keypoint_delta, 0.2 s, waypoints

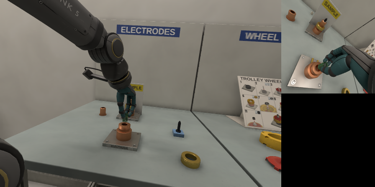R -38 140 401, 1 100 1, 51 -1 86, 12, tips 13 28 104, 20 52 105, 6 51 105. Base. Camera 1087, 1 17 99, 100 -9 0

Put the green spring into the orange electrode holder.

R500501500504499508492500488t500506498i499499500m500497499 B500500500
